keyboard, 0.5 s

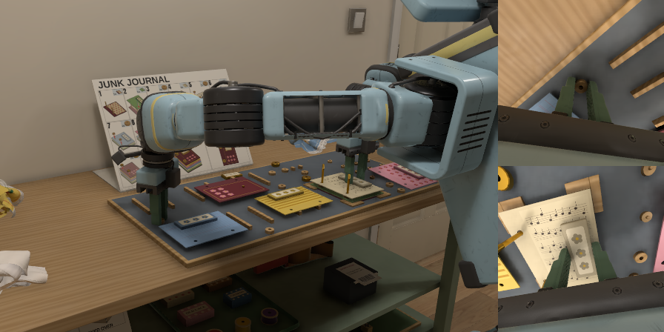R 287 472 1328, 0 100 0, 81 0 59, 33. L -183 488 1087, 0 100 0, 29 0 96, 19. Base. Camera 514, 1 32 95, 100 -3 0

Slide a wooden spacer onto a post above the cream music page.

R> r1 z13 L> x18
